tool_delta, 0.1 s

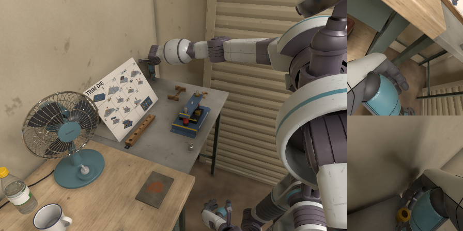R -178 801 1479, -1 100 5, -18 -5 98, 37, tips 21 30 153, 34 87 155, 9 87 154. L 167 917 546, 47 39 79, 84 -49 -25, 40, tips 21 -27 153, 30 -88 155, 6 -88 154. Base. Camera 1695, -2 62 78, 100 4 0

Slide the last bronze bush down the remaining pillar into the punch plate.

R500500500500500500496t500504500i500497500m500498500 L500500500t499500500 B500500500
